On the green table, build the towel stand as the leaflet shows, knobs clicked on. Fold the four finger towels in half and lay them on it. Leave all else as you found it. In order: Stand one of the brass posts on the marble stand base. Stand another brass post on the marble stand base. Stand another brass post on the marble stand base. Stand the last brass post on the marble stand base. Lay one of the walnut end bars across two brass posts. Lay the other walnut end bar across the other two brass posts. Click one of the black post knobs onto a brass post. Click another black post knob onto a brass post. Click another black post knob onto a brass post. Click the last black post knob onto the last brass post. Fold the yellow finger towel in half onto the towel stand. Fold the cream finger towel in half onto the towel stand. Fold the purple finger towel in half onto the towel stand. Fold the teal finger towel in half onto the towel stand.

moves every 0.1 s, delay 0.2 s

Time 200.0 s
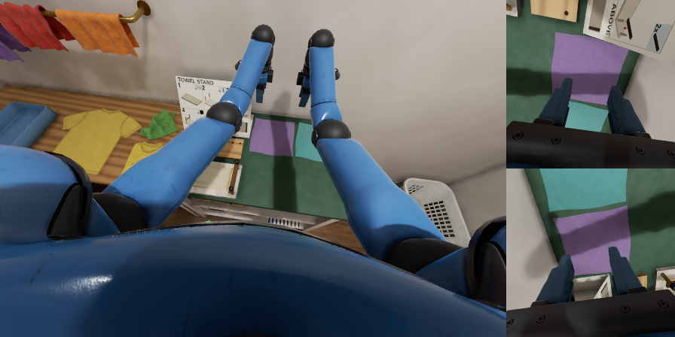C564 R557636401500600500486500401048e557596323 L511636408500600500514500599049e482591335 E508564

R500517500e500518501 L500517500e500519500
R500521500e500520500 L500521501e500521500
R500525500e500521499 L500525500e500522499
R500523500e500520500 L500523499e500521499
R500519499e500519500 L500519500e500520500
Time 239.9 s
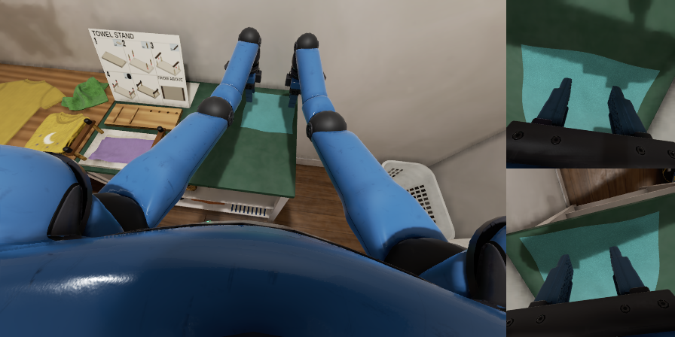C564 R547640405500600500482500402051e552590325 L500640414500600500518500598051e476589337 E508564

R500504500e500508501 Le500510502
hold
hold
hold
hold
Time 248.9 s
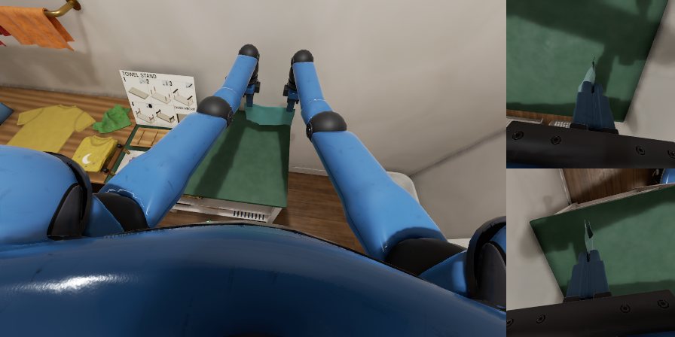C564 R547652405500600500483500402002e552590326 L499652414500600500518500598002e476588338 E508564

R500499500
hold
hold
R500498497501500500500 L499498497501500499500
R499498494502500499500 L499497494503500499500
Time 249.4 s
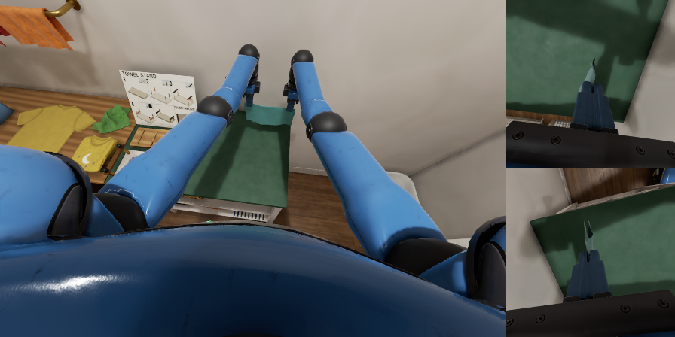C564 R547652405500600500483500402002e552590325 L499652414500600500518500598002e476588338 E508564

R497497489504500499500 L497496488505500499500
R496494485506500499500 L496494483506500499500
R495493479508500498500 L495493478508500499500
R494492475510500498500 L495492475510500499500
R493492473511499498500 L494492472510499498500
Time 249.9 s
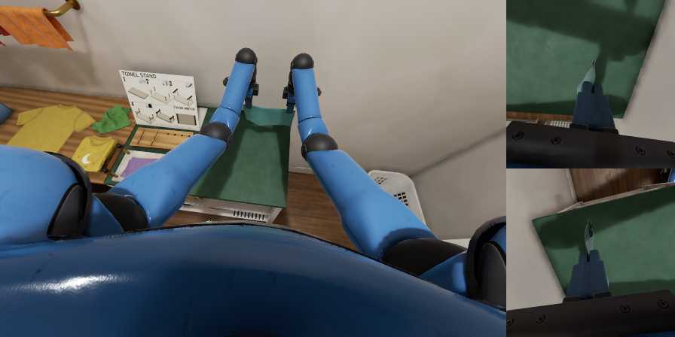C564 R545650398502599510482510402002e551610315 L497650407502599510518489598002e473611326 E508564

R493493472511499498500 L493492471511499498500
R492494470510500498500 L492493470510500498500
R492495470508500498500 L492495469508500499500
R492496470507500498500 L492496469508499499500
R492497469507500499500 L491497469508499499500
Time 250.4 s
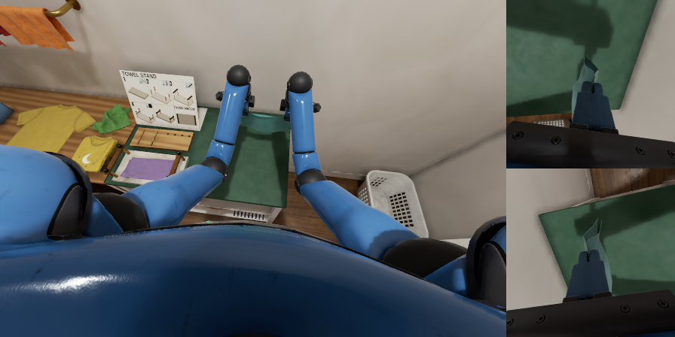C564 R541646381505595531484531406002e549629297 L493646389506595531516468594002e468630308 E508564

R491497469507499499500 L491497469507500499500
R491497470507499498500 L492497469507500499500
R492497470508500498500 L492498469507500499500
R492497470508500499500 L491498469507500499500
R492497473506500499500 L492497472507500499500
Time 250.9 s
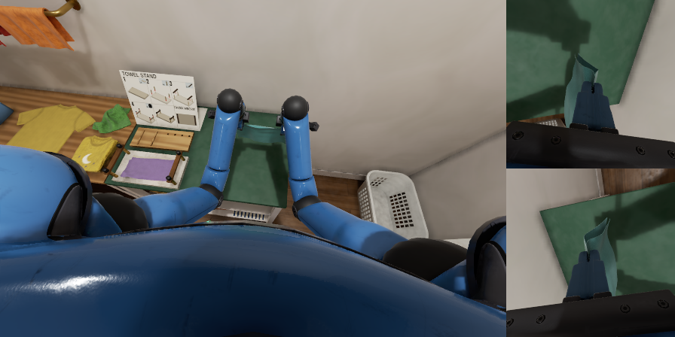C564 R536644364508589545486546412002e548640279 L488644371508589545514455588002e463642289 E508564

R493498477505500499500 L494497477506500499500
R495499483504500499500 L496499483504499499500
R498500490 L497500490
R499500495501499500500 L498500495501500500500
hold
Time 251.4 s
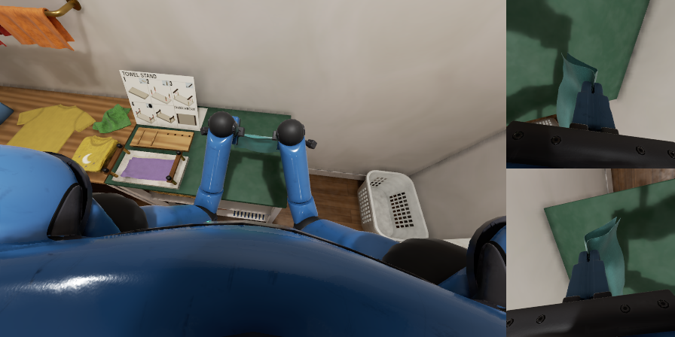C564 R533643354509585551486552416002e548645267 L485643362509585552513447584002e459647276 E508564

hold
hold
hold
hold
B500503500
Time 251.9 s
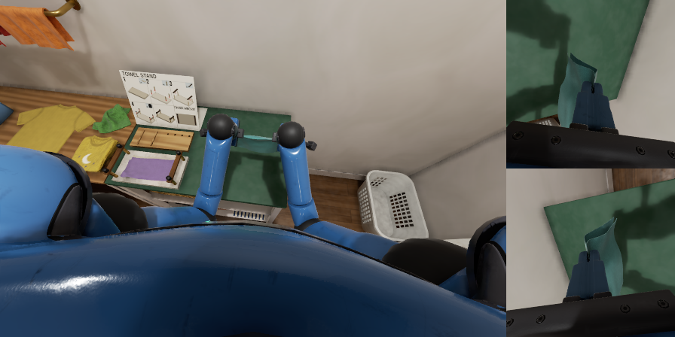C564 R533643354508585552487553416002e549645266 L485643361509585552513447584002e458647275 E508564

B499508500
B499514500
B499519501
B499525501
B498530501
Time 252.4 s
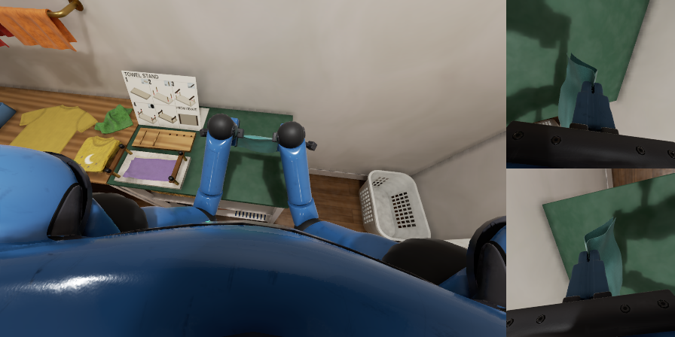C564 R533643354508585552487553416002e548645266 L485643361508585552513447584002e457647275 E508564

B498534501
B497538501
B497543501
B497546501
B497549501
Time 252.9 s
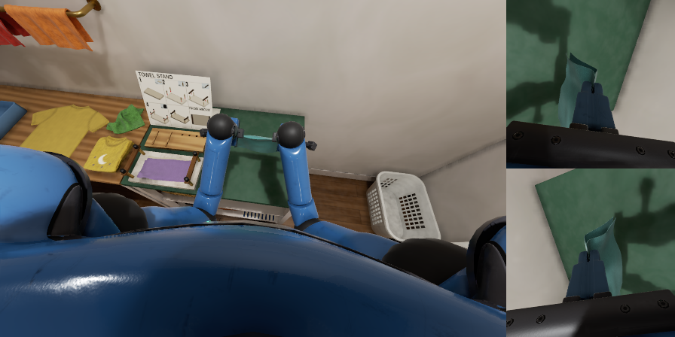C564 R533643354508585552487553416002e548645266 L485643361508585552513447584002e458647275 E508564

B496553502
B496555502
B496556502
B497557502
B496559501
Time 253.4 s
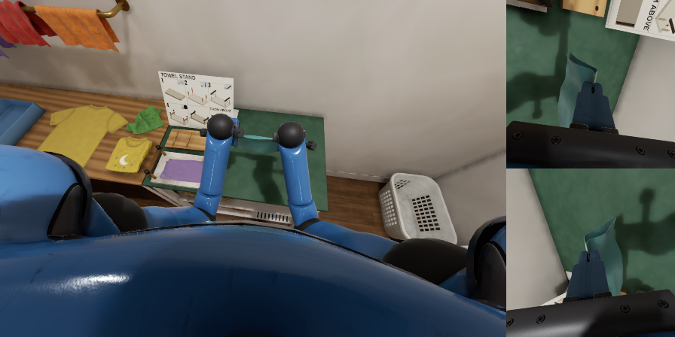C564 R533643354508585552487553416002e549645266 L485643361509585552513447584002e458647275 E508564

B496559501
B496558502
B497557502
B496556501
B496554501
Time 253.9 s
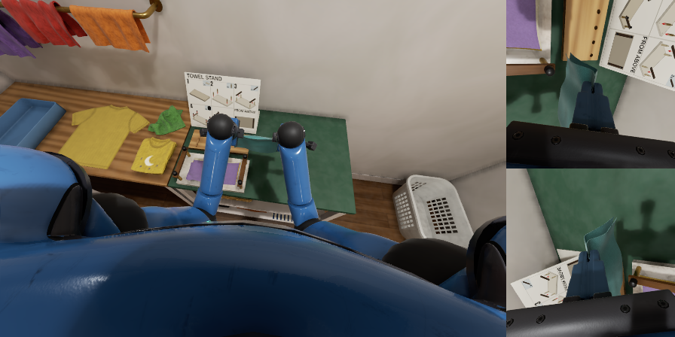C564 R533643354508585552487553416002e552645266 L485643361509585552513447584002e462647275 E508564

B496552502
B497549502
B497545501
B498541501
B498537501
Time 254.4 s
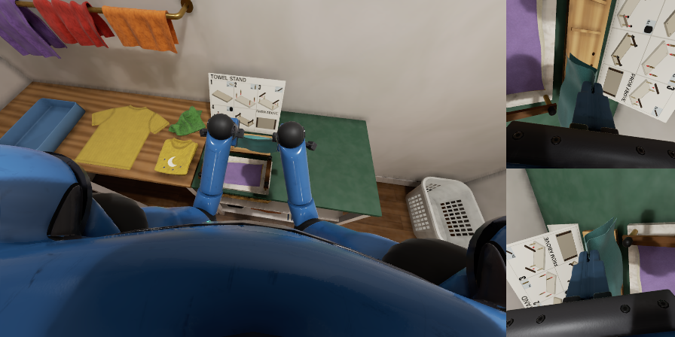C564 R534643354508585552487553416002e549645266 L485643361509585552513447584002e459647275 E508564

B498533501
B498528501
B498523501
B499518500
B499512500
